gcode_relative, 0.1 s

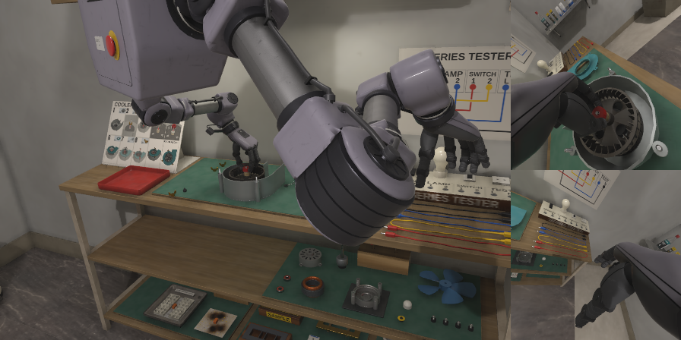R 380 -359 334, 0 0 -100, 100 0 0, 96, tips 15 -12 123, 26 105 124, 5 106 125, -16 106 122, -40 102 103. L 433 422 101, 0 0 -100, -41 91 0, 21, tips 17 -29 125, 22 -65 126, 5 -64 125, -12 -42 56, -28 -40 51. Base. Camera -295 -772 667, 50 78 -38, 82 -56 -8

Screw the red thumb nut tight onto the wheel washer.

T2 G91 G1 X0.0 Y0.0 Z0.0 A0.0 B0.0 C0.0 S22.4
T2 M100 (thumb) -0.6 1.6 -0.5
